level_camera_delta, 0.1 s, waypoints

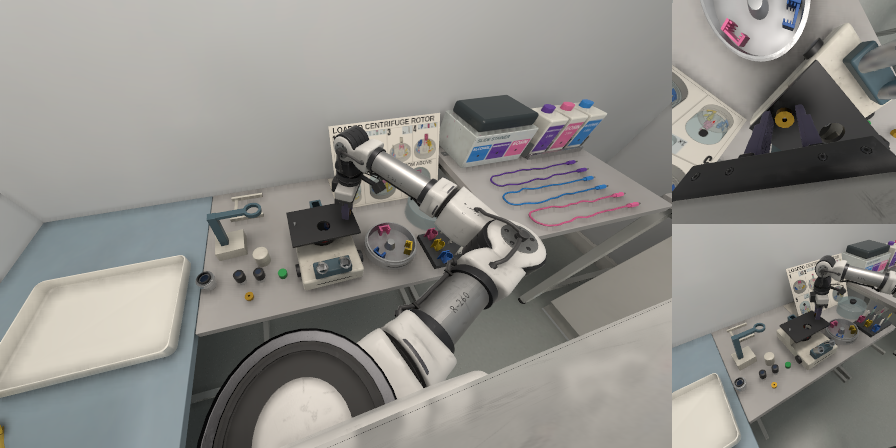R 35 520 482, 0 100 0, -31 0 -95, 32. Base. Head -17 50. Camera 1448, 0 77 64, 100 0 0

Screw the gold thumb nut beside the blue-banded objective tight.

R500500500500468500500 B500500500 E501500
